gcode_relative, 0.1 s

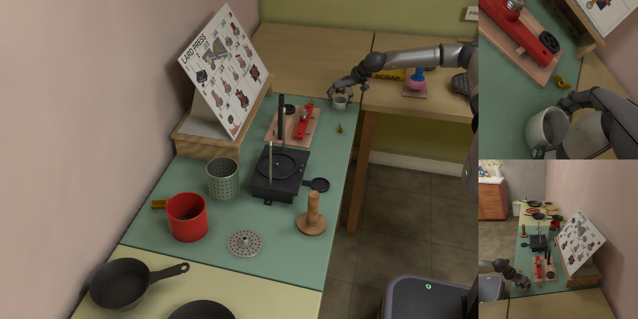R 490 -429 26, 0 1 -100, 98 -19 0, 47, tips 13 11 104, 20 70 105, 5 70 105, -9 34 55. Base. Camera 388 984 943, 26 -72 -65, -95 -30 -5

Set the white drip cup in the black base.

G91 G1 X0.0 Y0.0 Z0.0 A0.0 B0.0 C0.0 S30.8
M100 (thumb) 0.0 3.1 0.1
